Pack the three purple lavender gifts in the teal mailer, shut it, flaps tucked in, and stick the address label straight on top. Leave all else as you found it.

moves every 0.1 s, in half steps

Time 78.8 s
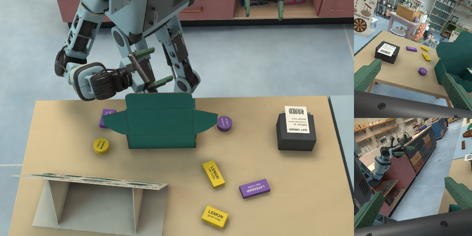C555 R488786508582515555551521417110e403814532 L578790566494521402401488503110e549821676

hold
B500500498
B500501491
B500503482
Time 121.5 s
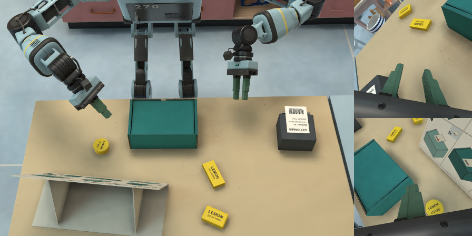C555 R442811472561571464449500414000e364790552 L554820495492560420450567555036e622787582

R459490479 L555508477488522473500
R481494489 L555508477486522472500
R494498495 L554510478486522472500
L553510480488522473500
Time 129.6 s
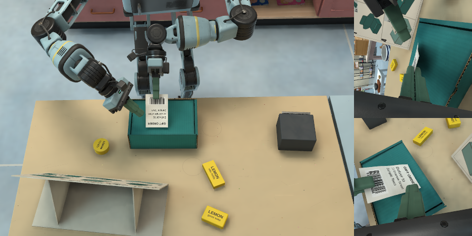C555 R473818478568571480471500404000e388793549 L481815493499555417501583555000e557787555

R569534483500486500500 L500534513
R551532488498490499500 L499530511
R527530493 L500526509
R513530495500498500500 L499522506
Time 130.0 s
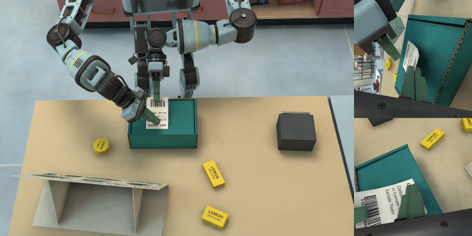C555 R485825476569571485479500402000e400796545 L481822496499556417501583556000e557791556

R503528497 L500520504e500502500
R501526498 L500518504501500498514
R498516499 L501506503
L499498502
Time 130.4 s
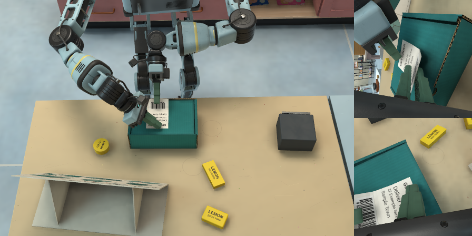C555 R485829475570570485479500402000e401798545 L481825497499556417501583556014e557791556

hold
hold
hold
hold
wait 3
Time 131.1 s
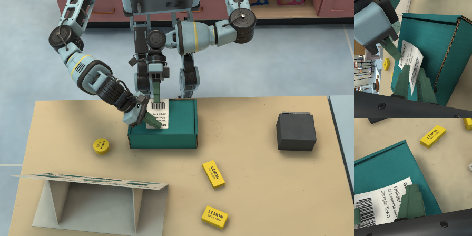C555 R485829475570570485479500402000e401798545 L481825497499556417501583556014e557791556

L501500498
hold
hold
L501494518504500502500
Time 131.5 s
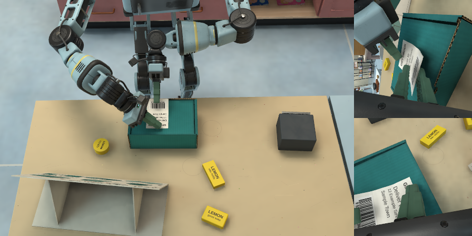C555 R485829475570570485479500402000e401798545 L481824497499556417501583556014e557791556

L501490540508500502500
L508494559515500500500
L516508567522500499500
L526530554524500500500
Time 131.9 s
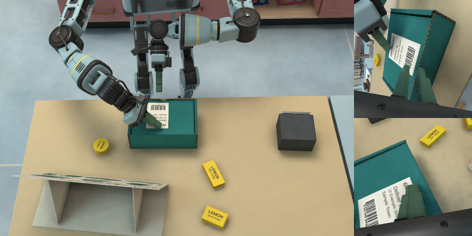C555 R485829475570570485479500402000e401798545 L483825510498566425501575566014e560790556

L532550536522500499500
L523556513
L508548493504500500500
L501534483
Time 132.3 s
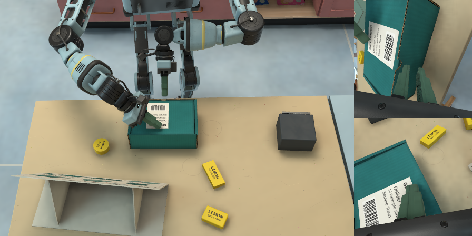C555 R485829475570570485479500402000e400798545 L487834512499572430501570572014e565795558

L501518478
L500508485
hold
hold
hold
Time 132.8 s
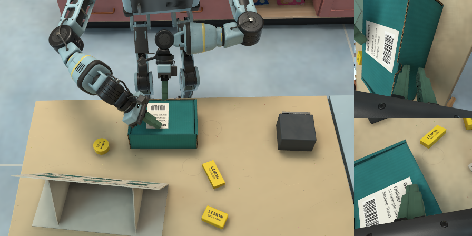C555 R485829475570570485479500402000e401798545 L487837509499572431501569572014e565796558

R500510509
R500510520
R500512533
R500514538
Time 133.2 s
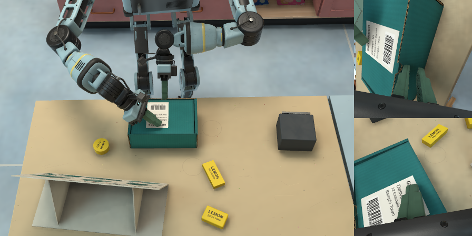C555 R485830478570570484479499402000e397799546 L487837510499572431501569572013e565796558

R502514538
R503514541
R503514541
R502514538 L500502496
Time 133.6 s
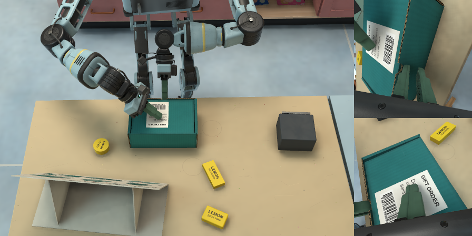C555 R485830486570570484479499402000e392800549 L487837510499572431501569572013e565796558

R498512534
R499512535
R500512533
R500514538
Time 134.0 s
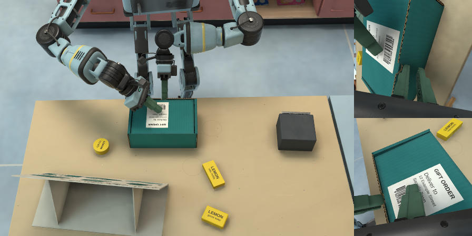C555 R485830493570570484479499402000e387801551 L487837510499572431501570572013e565796558

R500514538
R501514536
R502514529
hold
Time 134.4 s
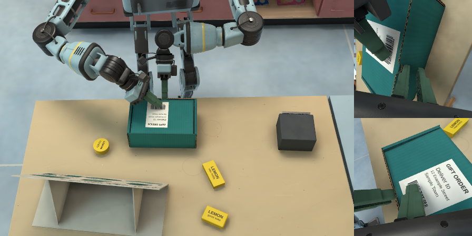C555 R485830499570570484478499402000e384801552 L487837510499572431501570572013e565796558

hold
hold
hold
R496492500 L502484510
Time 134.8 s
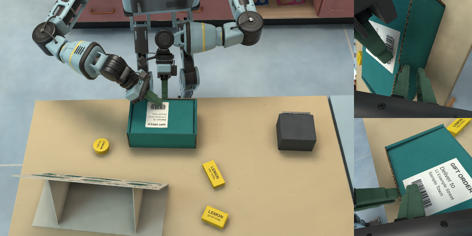C555 R485830500570570484479499402000e384801553 L487837510499572430501570572014e565796558

R488472497503500503500 L509462519
R467454491502506501500 L526438516503500499500
R437452489503512499540 L546422506
R421452486501516498540 L562422495
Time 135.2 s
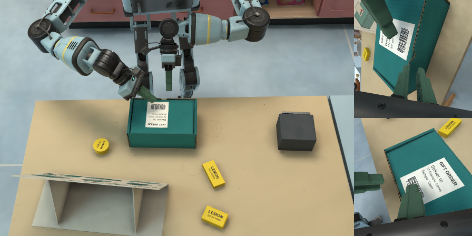C555 R480824499569571483476501403000e379797554 L491827513499572431501569572014e570790558

R413454482499518497540 L573428485502500501531
R414454485499518497532 L578434478500500500500
R417458484499516497500 L578440478
R435466488498512499500 L563452483
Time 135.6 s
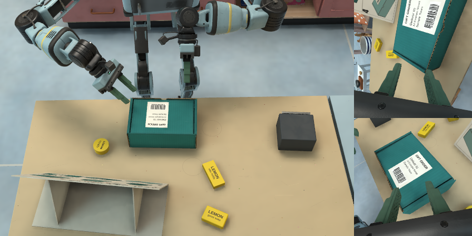C555 R459813495567569473462501408045e367793562 L510809509499573431502569573045e584782563

R454476490500508500500 L543466487
R478488495500504500500 L523484493
R492498498500502500500
R500500500
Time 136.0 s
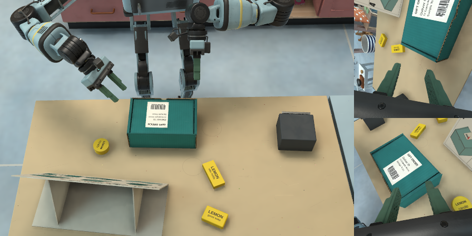C555 R453809494566569470458500409045e364792564 L516805507499573431502569573045e589780566

hold
hold
hold
hold
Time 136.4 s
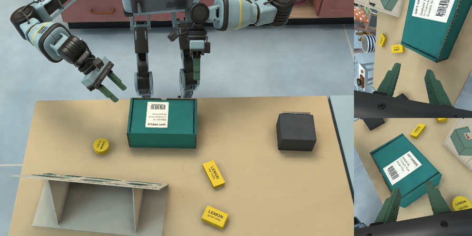C555 R453809493566569470458500409045e365792564 L516805507499573431502569572045e589780566

hold
hold
hold
hold
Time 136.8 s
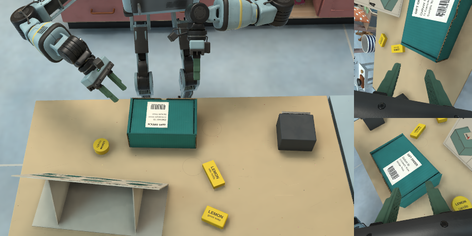C555 R453809493566569470458500409045e365792564 L516805507499572431502569572045e589780566

done
